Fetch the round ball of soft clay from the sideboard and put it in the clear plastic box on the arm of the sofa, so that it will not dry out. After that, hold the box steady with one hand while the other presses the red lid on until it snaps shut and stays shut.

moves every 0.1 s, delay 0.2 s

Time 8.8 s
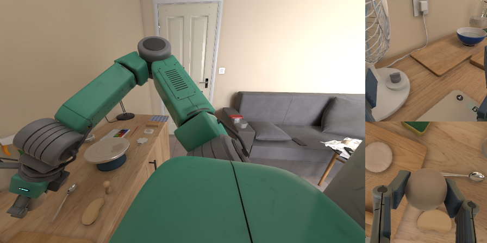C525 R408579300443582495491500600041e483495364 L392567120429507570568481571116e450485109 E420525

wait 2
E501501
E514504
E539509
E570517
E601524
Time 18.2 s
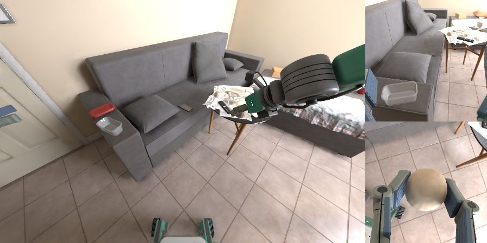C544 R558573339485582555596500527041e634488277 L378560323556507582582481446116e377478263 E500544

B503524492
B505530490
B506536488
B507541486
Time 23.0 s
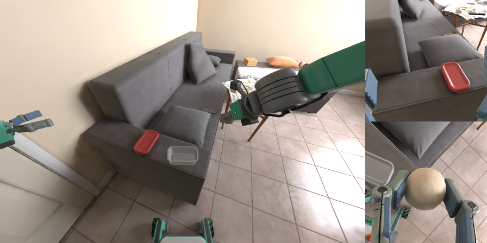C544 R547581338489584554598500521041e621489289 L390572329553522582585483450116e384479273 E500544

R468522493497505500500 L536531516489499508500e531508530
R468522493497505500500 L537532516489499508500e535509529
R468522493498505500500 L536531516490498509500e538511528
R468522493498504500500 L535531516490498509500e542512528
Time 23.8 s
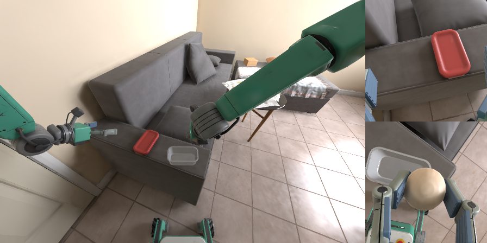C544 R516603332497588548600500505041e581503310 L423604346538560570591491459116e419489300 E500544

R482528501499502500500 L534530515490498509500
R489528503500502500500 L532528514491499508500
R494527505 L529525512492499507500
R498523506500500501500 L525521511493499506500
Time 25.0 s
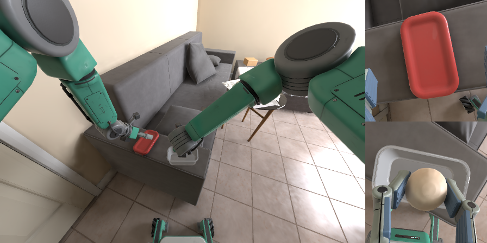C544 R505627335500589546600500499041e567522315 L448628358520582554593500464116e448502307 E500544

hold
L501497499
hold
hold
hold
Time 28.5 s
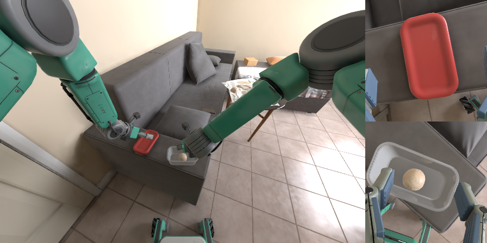C544 R512622334481584551597508525075e585517314 L448628358520582554593500464116e448502307 E500544

R518497500506483506500 L501499500
R518497500506483505500
R518497501506484505500 L501498499
R517497501506484506500
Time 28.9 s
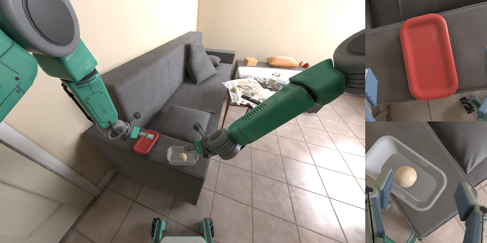C544 R519621335463578551588512546075e599520312 L448628359520582554593500464116e448502307 E500544

R516497501506484506500 L501499500
R515499501505484506500
R513501500505483506500
R511503500506483506500 L500499499
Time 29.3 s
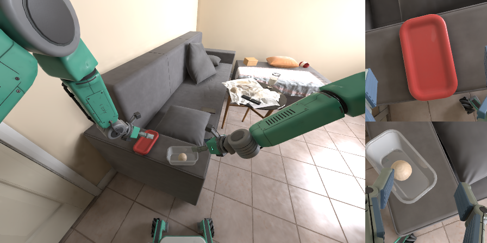C544 R526621336445570546573514567075e618525306 L449628359520582554593500464116e448502307 E500544

R510505500506484506500 L501499500
R508507499506484506500
R506509499506484506500
R503511499506484505500
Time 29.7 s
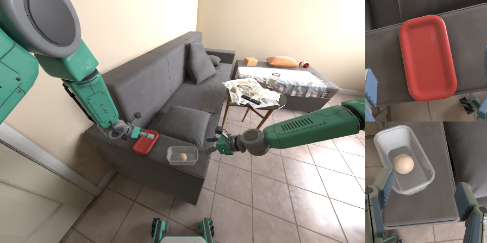C544 R532623336427559533550513586075e636540296 L449628359520582554593500464116e448502307 E500544

R502513499506484505500 L500499499
R500515498506483506500 L500499500
R500516498506484506500
R499517498506484506500
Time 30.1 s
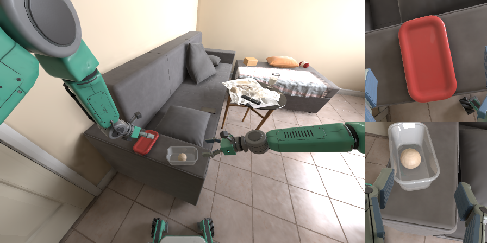C544 R533628336417552521529508595075e640554290 L449628359520582554593500464116e448502307 E500544

R498515498505485506500 L500499500500500499500
R498508498503491504500
R499501499501497501500 L499499499
hold
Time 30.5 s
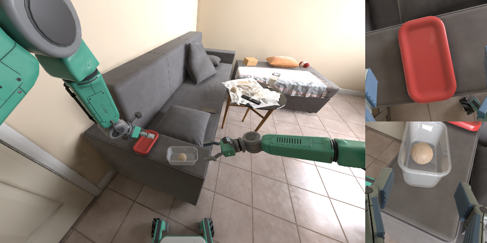C544 R533637336409542502503501600075e637571286 L449628360521582553593500464116e447502307 E500544

hold
hold
hold
R498498499
R496499499 L498499499
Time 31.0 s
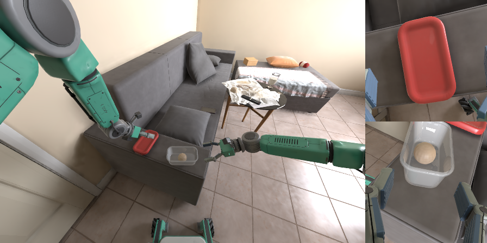C544 R533637336409542501501500600075e637571286 L449628360521582553593500464116e447502307 E500544

hold
hold
hold
R496505499500500500540 L500507500
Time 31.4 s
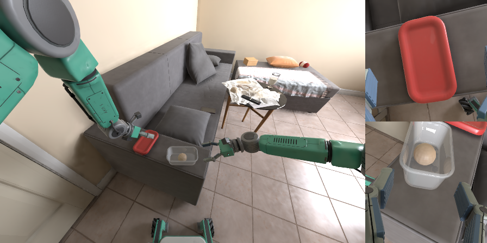C544 R532637336409542501501500600075e637571287 L449628359521582553593500464116e447502307 E500544

R491511499500500500540 L500517501500499500500
R488515499501500500540e488516502 L501522503
R487515500501500500540e487516503 L501523503
R486515499500500499540e486514504 L501523503
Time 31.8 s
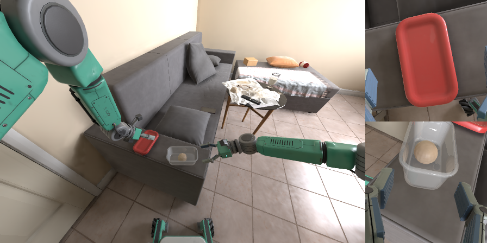C544 R530641336409542501501500600075e635573287 L449634360520582553594500465116e448506309 E500544

R483513499 L501523503
R482511499 L501522505
R482510499 L501522505
R483508499 L501518505
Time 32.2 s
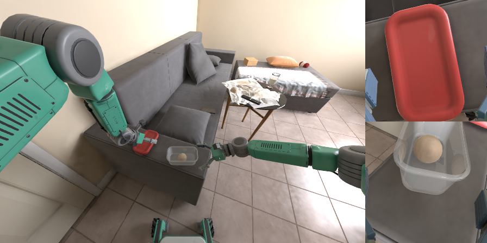C544 R523648335409542501501500600116e628580289 L450646363520582553594500465116e449519313 E500544

R486505499 L502513504
R492502500 L501506502
hold
hold
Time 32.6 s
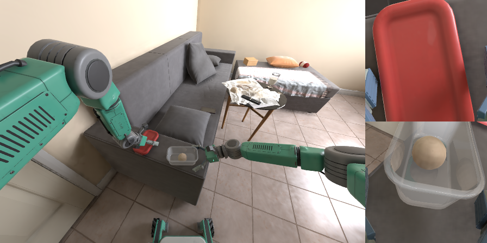C544 R517651335409543501501500600116e624583291 L451652364520582554594500465116e449525314 E500544

R500498499
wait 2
R499498499500500500460 L499499499500500500470
R499498499500500500460
R500498499500500500460
R500498499500500500460
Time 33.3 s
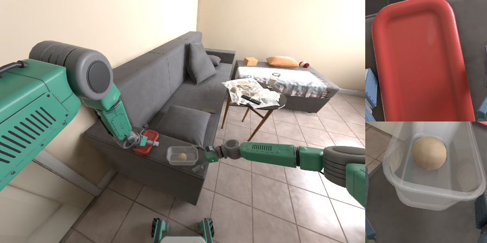C544 R517651335409543501501500600116e623583291 L451652365520582554594500465116e450526314 E500544

R499499499500500500474
R499499499
hold
hold
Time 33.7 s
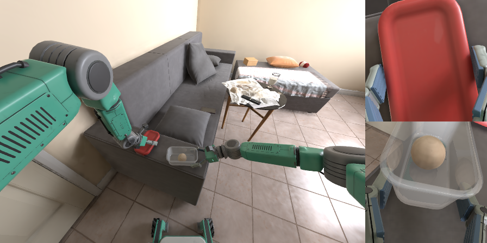C544 R517651335409542501501500600076e623583291 L451652365520582554594500465098e450526314 E500544

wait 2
L500485499
L500471499
L501459499
L503455497500502500500
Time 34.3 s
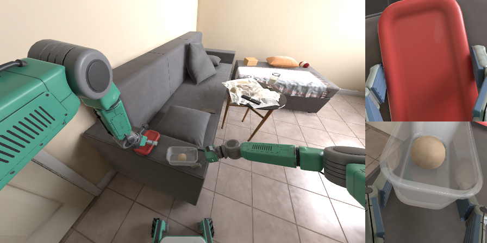C544 R517651335409542501501500600076e624583291 L451650364520582554594500465097e450524313 E500544

L511462493500508500500
L520475488500514500500
L524488486500517500500
L526496486500518500500
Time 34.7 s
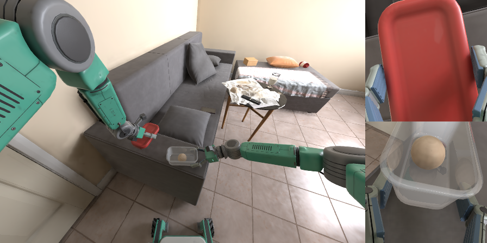C544 R517651336409542501501500600076e623583291 L453633363522582553592500460097e449508309 E500544

L525500485500518500500
L525500485500518499500
L525500485500518499500
L525500485500518500500
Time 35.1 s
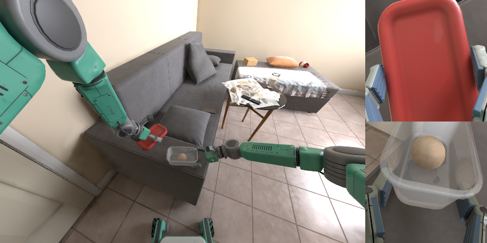C544 R517651335409542501501500600076e623583291 L465630357535582545578501438097e449504308 E500544

L524500485500517500500
L525500485500517500500
L524501485500517500500
L525500485499518500500
